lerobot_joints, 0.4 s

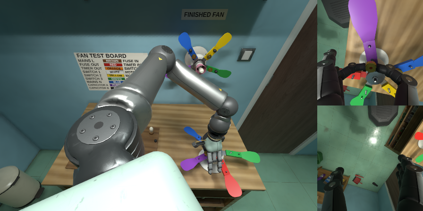R joints -38 143 49 102 -77 37 54, 522 -270 453, 0 0 -100, 0 100 0, 126, tips 0 -75 145, 23 74 147, 0 74 147, -23 74 147. L joints 95 52 -119 111 -64 -5 40, 459 283 136, 0 -2 -100, 27 96 -2, 19, tips 0 21 129, 23 -84 142, 0 -16 130, -23 -84 142. Torso joints 870. Base. Head 64 42. Camera 93 75 783, 32 66 -67, 90 -44 0
{"right_j1.pos": -38.5, "right_j2.pos": 142.8, "right_j3.pos": 49.0, "right_j4.pos": 101.5, "right_j5.pos": -77.3, "right_j6.pos": 36.8, "right_j7.pos": 53.8, "right_grip.pos": 100, "right_thumb_x.pos": 0.0, "right_thumb_y.pos": -75.3, "right_thumb_z.pos": 145.1, "right_index_x.pos": 23.0, "right_index_y.pos": 73.6, "right_index_z.pos": 146.7, "right_middle_x.pos": 0.0, "right_middle_y.pos": 73.6, "right_middle_z.pos": 146.7, "right_ring_x.pos": -23.0, "right_ring_y.pos": 73.6, "right_ring_z.pos": 146.7, "left_j1.pos": 94.7, "left_j2.pos": 52.4, "left_j3.pos": -119.2, "left_j4.pos": 110.7, "left_j5.pos": -63.9, "left_j6.pos": -5.5, "left_j7.pos": 40.4, "left_grip.pos": 15, "left_thumb_x.pos": 0.0, "left_thumb_y.pos": 21.0, "left_thumb_z.pos": 128.7, "left_index_x.pos": 23.0, "left_index_y.pos": -84.4, "left_index_z.pos": 142.5, "left_middle_x.pos": 0.0, "left_middle_y.pos": -15.5, "left_middle_z.pos": 130.5, "left_ring_x.pos": -23.0, "left_ring_y.pos": -84.4, "left_ring_z.pos": 142.5, "t1.pos": 870.3, "forward.pos": 0.0, "left.pos": 0.0, "turn_left.pos": 0.0, "pan.pos": 63.8, "tilt.pos": 42.3}

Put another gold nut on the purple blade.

{"right_j1.pos": -38.5, "right_j2.pos": 142.8, "right_j3.pos": 49.0, "right_j4.pos": 101.5, "right_j5.pos": -77.3, "right_j6.pos": 36.8, "right_j7.pos": 53.8, "right_grip.pos": 100, "right_thumb_x.pos": 0.0, "right_thumb_y.pos": -75.3, "right_thumb_z.pos": 145.1, "right_index_x.pos": 23.0, "right_index_y.pos": 73.6, "right_index_z.pos": 146.8, "right_middle_x.pos": 0.0, "right_middle_y.pos": 73.6, "right_middle_z.pos": 146.8, "right_ring_x.pos": -23.0, "right_ring_y.pos": 73.6, "right_ring_z.pos": 146.8, "left_j1.pos": 94.7, "left_j2.pos": 52.6, "left_j3.pos": -119.2, "left_j4.pos": 110.6, "left_j5.pos": -63.8, "left_j6.pos": -5.4, "left_j7.pos": 40.1, "left_grip.pos": 3, "left_thumb_x.pos": 0.0, "left_thumb_y.pos": 17.8, "left_thumb_z.pos": 127.5, "left_index_x.pos": 23.0, "left_index_y.pos": -84.3, "left_index_z.pos": 142.6, "left_middle_x.pos": 0.0, "left_middle_y.pos": -10.8, "left_middle_z.pos": 128.0, "left_ring_x.pos": -23.0, "left_ring_y.pos": -84.3, "left_ring_z.pos": 142.6, "t1.pos": 870.3, "forward.pos": 0.0, "left.pos": 0.0, "turn_left.pos": 0.0, "pan.pos": 63.8, "tilt.pos": 42.3}
